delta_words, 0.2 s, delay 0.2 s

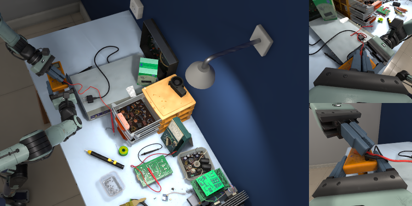R -232 1575 990, -36 3 93, 92 -12 36, 75. L -216 1534 983, 76 58 -30, -43 11 -90, 7. Camera 1654, 10 86 50, 99 -12 0

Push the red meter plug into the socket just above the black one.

R right 1 up 12 tipaway 2 close 10 L left 1 up 16 near 1 tipaway 1 ccw 1 tipleft 1 close 7
